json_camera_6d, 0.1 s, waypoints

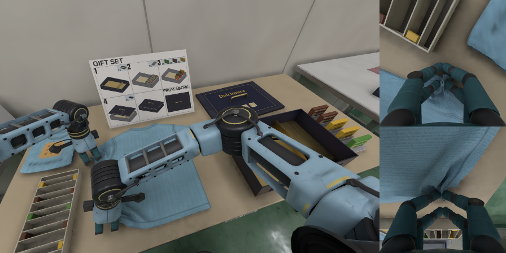R -245 274 477, -33 72 61, 29 69 -66, 0, tips 18 -10 128, 19 6 126, -19 5 127, -19 -5 127. L -384 127 621, -12 77 63, -72 -50 48, 0, tips 19 5 132, 19 -6 133, -19 -11 129, -19 11 129. Base. Head -17 46. Camera 553, 0 -69 -72
{"right": {"position": [-0.245, 0.274, 0.477], "rotation": [0.899, 0.036, 0.437, 0.293, 0.692, -0.659], "gripper": 0.000, "thumb": [0.018, -0.010, 0.128], "index": [0.019, 0.006, 0.126], "middle": [-0.019, 0.005, 0.127], "ring": [-0.019, -0.005, 0.127]}, "left": {"position": [-0.384, 0.127, 0.621], "rotation": [-0.683, 0.395, -0.614, -0.721, -0.501, 0.479], "gripper": 0.000, "thumb": [0.019, 0.005, 0.132], "index": [0.019, -0.006, 0.133], "middle": [-0.019, -0.011, 0.129], "ring": [-0.019, 0.011, 0.129]}, "base": [0.000, 0.000, 0.000], "head": [-0.303, 0.805]}

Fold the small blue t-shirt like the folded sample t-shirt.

{"right": {"position": [-0.245, 0.275, 0.479], "rotation": [0.901, 0.038, 0.433, 0.292, 0.686, -0.667], "gripper": 0.000, "thumb": [0.018, 0.012, 0.115], "index": [0.019, -0.024, 0.105], "middle": [-0.019, -0.025, 0.104], "ring": [-0.019, 0.025, 0.104]}, "left": {"position": [-0.384, 0.130, 0.623], "rotation": [-0.682, 0.391, -0.617, -0.721, -0.500, 0.480], "gripper": 0.001, "thumb": [0.019, -0.024, 0.111], "index": [0.019, 0.036, 0.096], "middle": [-0.019, 0.025, 0.104], "ring": [-0.019, -0.025, 0.103]}, "base": [0.000, 0.000, 0.000], "head": [-0.303, 0.805]}
